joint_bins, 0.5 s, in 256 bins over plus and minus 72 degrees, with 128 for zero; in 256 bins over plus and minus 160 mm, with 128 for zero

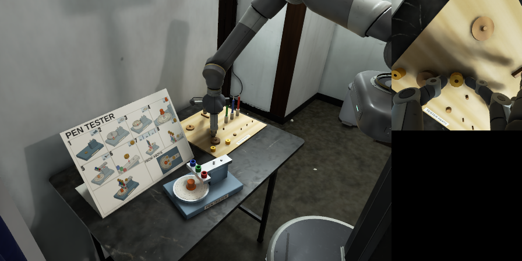R joints 30 67 20 86 -45 39 69, 634 -161 37, 0 0 -100, 33 -94 0, 36, tips 0 -31 175, 30 124 157, 0 27 178, -30 123 158. Torso joints 872. Base. Camera 368 853 745, 27 -78 -57, -95 -32 -1

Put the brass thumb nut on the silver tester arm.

128 129 128 127 128 128 128 20 128 131 127 128 128 128 128 122 127 128 128 128 128 128 128 128
